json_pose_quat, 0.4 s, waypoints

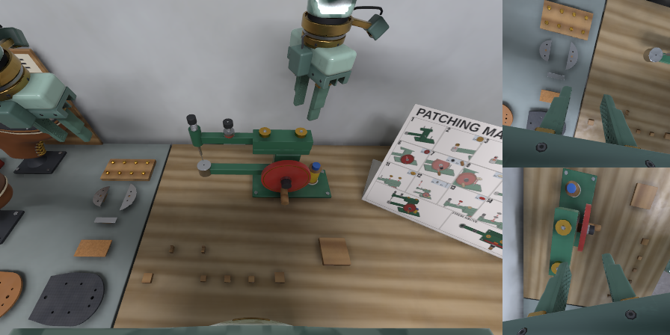R 484 -108 343, 0 0 -100, -92 -40 0, 40. L 428 336 322, 21 0 -98, 0 -100 0, 37. Base. Head 0 52. Camera 128 0 605, 61 0 -79, 0 -100 0
{"right": {"position": [0.484, -0.108, 0.343], "rotation": [0.000, 0.837, -0.547, -0.001], "gripper": 0.040}, "left": {"position": [0.428, 0.336, 0.322], "rotation": [0.002, 0.995, -0.001, 0.104], "gripper": 0.037}, "base": [0.000, 0.000, 0.000], "head": [0.000, 0.909]}

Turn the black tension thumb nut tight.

{"done": true}
